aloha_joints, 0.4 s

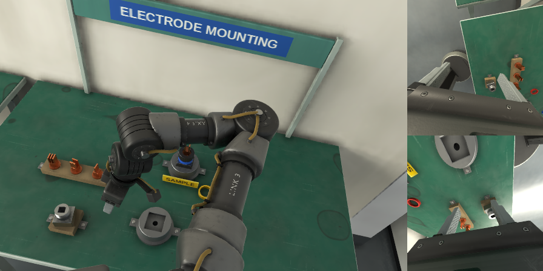R joints 89 38 -85 136 -82 -6 126, 415 -174 157, 13 23 -97, -88 48 0, 70. L joints 125 29 -116 118 -69 23 -138, 464 208 262, 0 0 -100, 71 -71 0, 110. Torso joints 756. Camera -1 -209 903, 60 -25 -76, -23 -96 14
[2.177, 0.508, -2.018, 2.067, -1.203, 0.398, -2.414, 1.00, 1.552, 0.670, -1.481, 2.370, -1.426, -0.113, 2.195, 0.64, 0.756]

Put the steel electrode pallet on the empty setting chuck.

[2.177, 0.508, -2.018, 2.067, -1.203, 0.398, -2.414, 1.00, 1.731, 0.278, -1.809, 2.099, -1.248, -0.029, 2.115, 0.64, 0.756]
